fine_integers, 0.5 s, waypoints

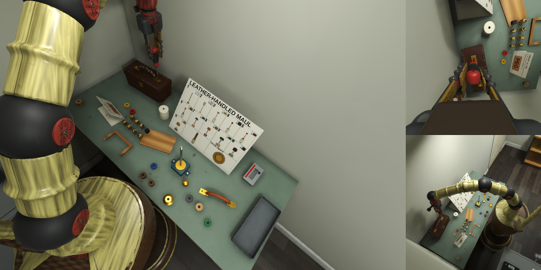R 767 35 297, 2 -1 -100, -84 54 -3, 31. Base. Camera 54 -276 886, 50 0 -87, 20 -97 12
76737,3544,29680,-15052,27391,-314,3076,0,0,0

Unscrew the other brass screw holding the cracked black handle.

76691,3813,29418,-27739,14657,-336,2153,-3,-2,0
